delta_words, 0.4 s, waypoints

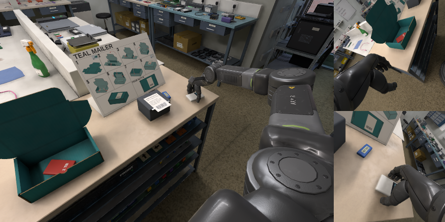R 152 537 707, 0 100 0, -40 0 91, 71, tips 15 4 124, 21 90 126, 4 89 125, -12 91 122, -28 91 108. L -490 398 -3, 0 100 0, 4 0 -100, 48, tips 15 -15 124, 21 -78 125, 4 -78 125, -12 -79 122, -27 -81 109. Base. Head -42 42. Camera 551, 1 68 74, 100 -1 0

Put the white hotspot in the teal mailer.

R down 1 tipaway 0 close 11t500507500i500494500m500494500r500494500l500490501 L right 0 close 1t500500500i500500500m500499500r500500500l500500500 B500500500
